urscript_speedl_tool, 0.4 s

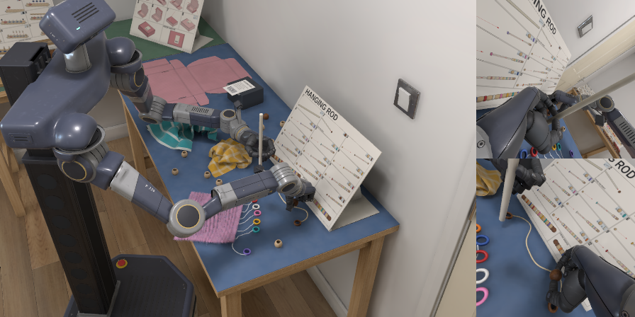R 158 1140 1161, 0 100 0, 59 0 81, 9, tips 18 29 107, 18 63 108, 6 44 65, -10 41 58, -22 40 53. L 51 1034 1275, -3 3 -100, -100 -8 3, 0, tips 16 -35 106, 19 -54 108, 6 -45 63, -10 -43 56, -22 -42 51. Base. Camera 1953, -1 63 78, 100 2 0

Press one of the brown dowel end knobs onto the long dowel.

speedl(in_tool([0.000, -0.001, -0.010, 0.00, 0.00, 0.00]), a=5) # right
rq_move(255) # right
set_thumb([0.000, 0.000, 0.000]) # right
set_index([0.000, 0.000, 0.000]) # right
set_middle([0.000, 0.000, 0.000]) # right
set_ring([0.000, 0.000, 0.000]) # right
set_little([-0.002, 0.004, -0.003]) # right
speedl(in_tool([0.000, 0.000, 0.000, 0.00, 0.00, 0.00]), a=5) # left
rq_move(255) # left
set_thumb([0.000, 0.000, 0.000]) # left
set_index([0.000, 0.000, 0.000]) # left
set_middle([0.000, 0.000, 0.000]) # left
set_ring([0.000, 0.000, 0.000]) # left
set_little([0.000, 0.000, 0.000]) # left
set_base([0.000, 0.000, 0.000])
